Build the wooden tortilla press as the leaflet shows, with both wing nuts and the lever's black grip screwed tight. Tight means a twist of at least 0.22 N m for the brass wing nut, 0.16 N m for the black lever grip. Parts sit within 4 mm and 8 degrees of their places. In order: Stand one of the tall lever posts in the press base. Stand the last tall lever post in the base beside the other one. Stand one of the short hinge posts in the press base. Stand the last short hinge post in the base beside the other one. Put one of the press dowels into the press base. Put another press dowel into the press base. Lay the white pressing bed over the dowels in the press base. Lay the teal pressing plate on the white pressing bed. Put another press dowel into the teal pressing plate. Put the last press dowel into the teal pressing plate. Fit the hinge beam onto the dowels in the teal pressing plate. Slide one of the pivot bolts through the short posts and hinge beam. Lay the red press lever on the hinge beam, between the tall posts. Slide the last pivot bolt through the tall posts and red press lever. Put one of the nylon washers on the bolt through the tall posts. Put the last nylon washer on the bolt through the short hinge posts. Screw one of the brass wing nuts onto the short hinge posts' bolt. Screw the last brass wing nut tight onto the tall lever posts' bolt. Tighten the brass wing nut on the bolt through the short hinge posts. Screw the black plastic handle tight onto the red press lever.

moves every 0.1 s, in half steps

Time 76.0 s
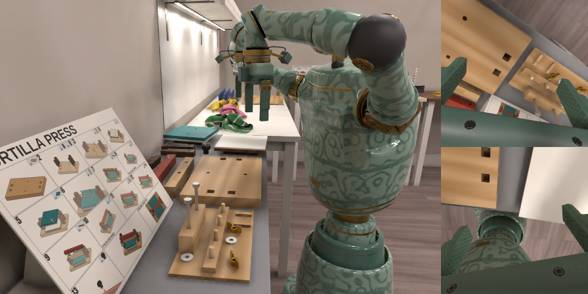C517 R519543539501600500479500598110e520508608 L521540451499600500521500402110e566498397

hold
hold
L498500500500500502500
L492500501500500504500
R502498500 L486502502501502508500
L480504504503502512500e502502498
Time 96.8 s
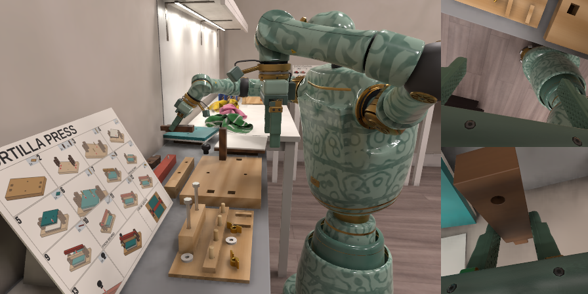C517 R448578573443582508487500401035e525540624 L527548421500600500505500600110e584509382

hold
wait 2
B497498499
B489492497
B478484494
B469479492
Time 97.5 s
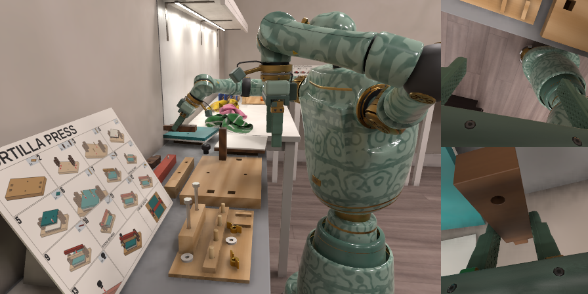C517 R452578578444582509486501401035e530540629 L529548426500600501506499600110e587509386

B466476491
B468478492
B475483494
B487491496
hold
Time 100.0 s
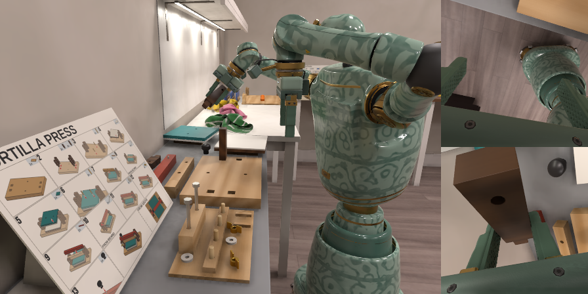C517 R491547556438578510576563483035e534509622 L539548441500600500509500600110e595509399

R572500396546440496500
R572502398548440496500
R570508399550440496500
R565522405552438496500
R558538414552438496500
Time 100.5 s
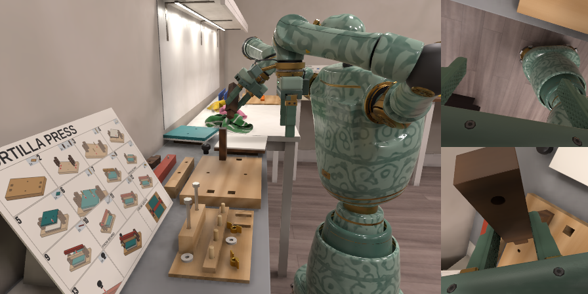C517 R509549529435576510568551553035e532496594 L539548441500600500509500600110e595509399

R548560430552438496500
R539580443552438496500
R529598456552440496500e492530420
R522604467548444496500e491538429
R516586480538456497500e495530446
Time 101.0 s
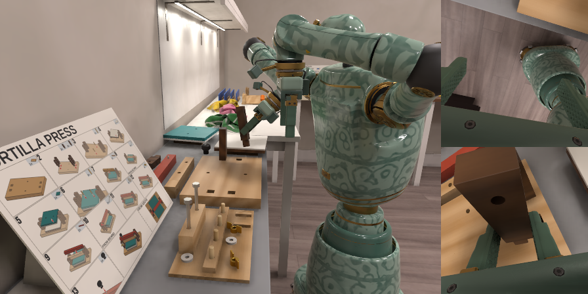C517 R518568516433574510531516594035e532500571 L539548441500600500508500600110e595510399

R513558488526470499500e496522466
R507528495512486499500e496516484
Re499506494
R500500500
R500498500500500500500
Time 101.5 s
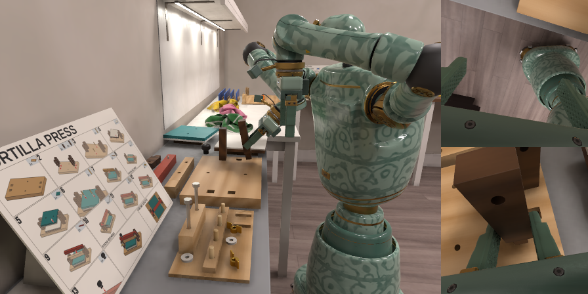C517 R519579513432573509513500599035e531503566 L539548441500600500509500600110e595509399

hold
R500498502
R497500508501500506500
R492502515501500512500
R483504524502500520500
R478506531503500524500
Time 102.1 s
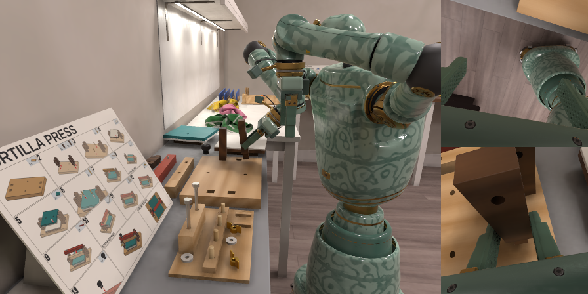C517 R517579516427567510513500599035e532502565 L539548441500600500509500600110e595509399

R479508529503500522500
R487508522502500516500
R493508511501500510500
R499508504
R502508502
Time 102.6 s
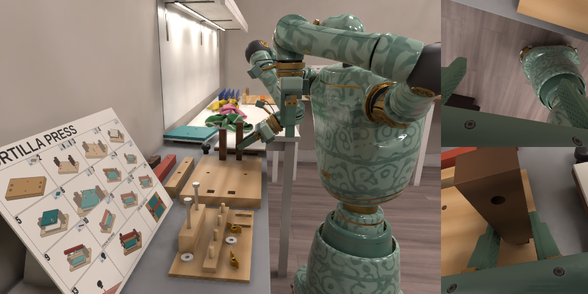C517 R514582521419557511513500599035e533502562 L539548441500600500508500600110e595509399

hold
hold
R502500500
hold
hold
R502504500
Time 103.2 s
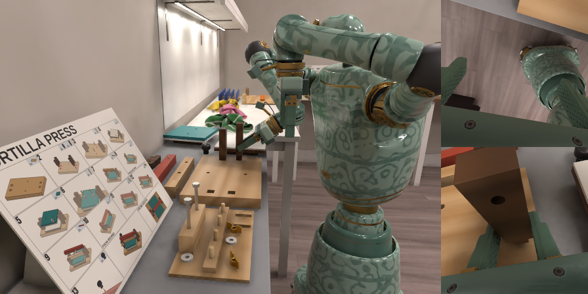C517 R514583521419557511513499599035e533502562 L539548441500600500509500600110e595509399

R502510500
R502518500
R502522500500500500521
R502518500
R502512500
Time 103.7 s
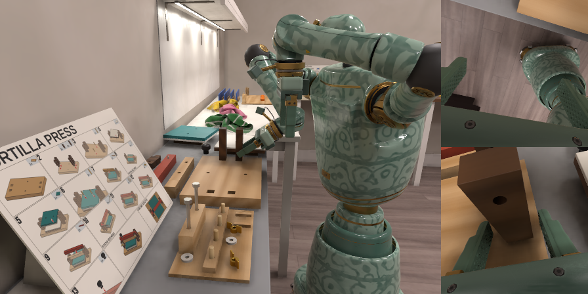C517 R514587521419557511513499599056e532505560 L539548441500600500508500600110e595509399

hold
hold
hold
R506496499
R520484500
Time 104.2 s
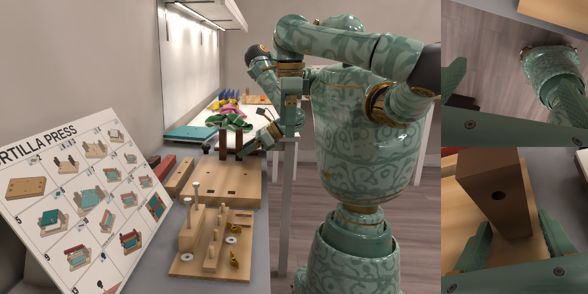C517 R515587521419557511513499599056e532506559 L539548441500600500509500600110e595509399

R536470498
R546450494
R550432494e525454503
R548416500e526450515
R545410505
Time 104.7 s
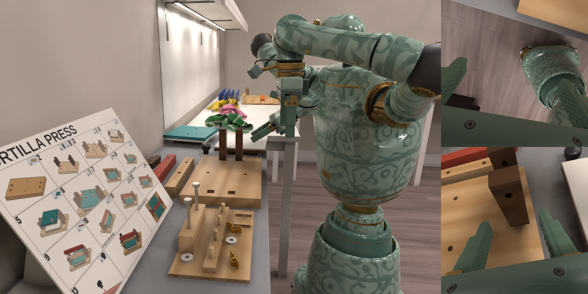C517 R527571520419557510513500599056e538496560 L539548441500600500509500600110e595509399

R539430505
R523466505
R506492503502502500500
hold
R500498500
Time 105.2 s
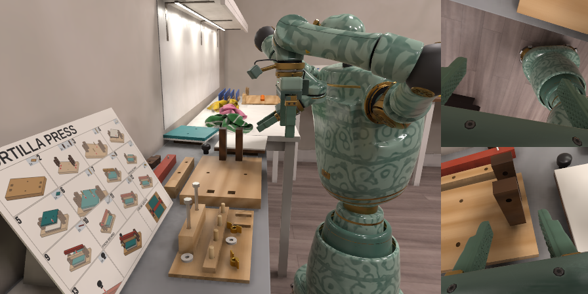C517 R530564521419557511513499599056e542490562 L539548441500600500509500600110e595509399

hold
hold
B502501504
B506503510
B511506517
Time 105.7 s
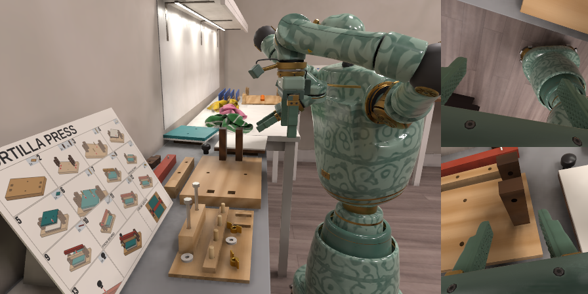C517 R529564518419557510511499599056e540489560 L540548438500600500507500600110e596509398

B514509524
B518511530
B521512534
B523513537
B523514539
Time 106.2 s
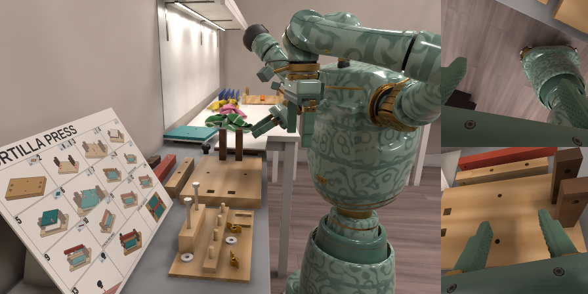C517 R523564497418557500500499600056e530489541 L542548419500600500495500600110e603509387

B524515540
B523514539
B522513536
B519512532
B516510528
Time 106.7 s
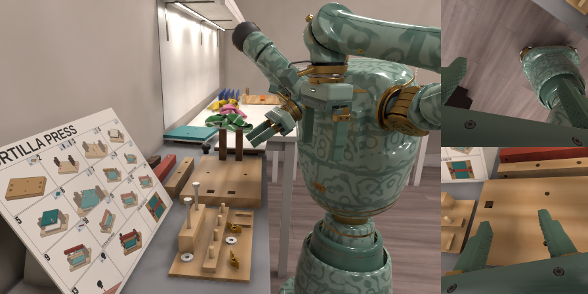C517 R519564473419557490486499599056e519489518 L549548399500600501481499598110e613509374

B513508521
B509505514
B504502507
hold
hold
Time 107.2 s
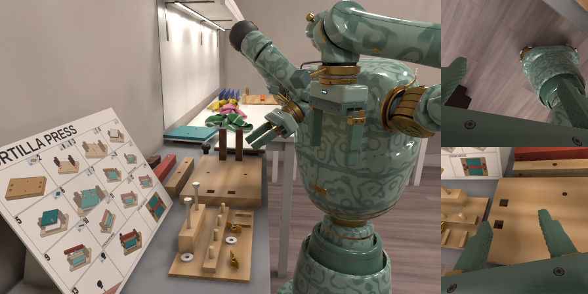C517 R519564467419557487483499599056e517489509 L551548394500600500478500598110e617509371

hold
hold
R482504514499502494460
R461508529498502486460
R433516549497504478460
